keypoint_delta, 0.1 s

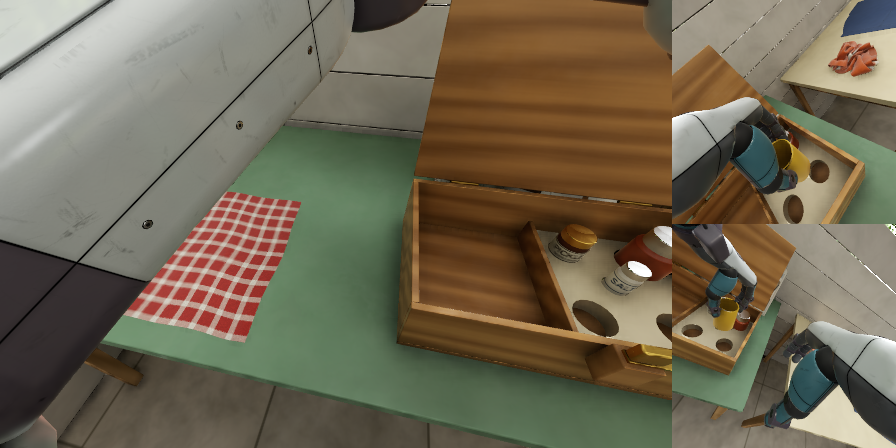R 641 162 -25, 0 100 0, 33 0 94, 100, tips 21 -2 154, 30 118 154, 6 118 154. L 502 226 172, -1 100 -1, -61 -1 -79, 50, tips 21 -20 153, 30 -89 154, 6 -90 154. Base. Camera 442, 0 72 69, 100 0 0

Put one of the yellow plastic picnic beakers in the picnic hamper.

R500500500498500495501499504t500500500m500500500 L517533491512501514494499490t501482497i500510498m500507498 B500500500
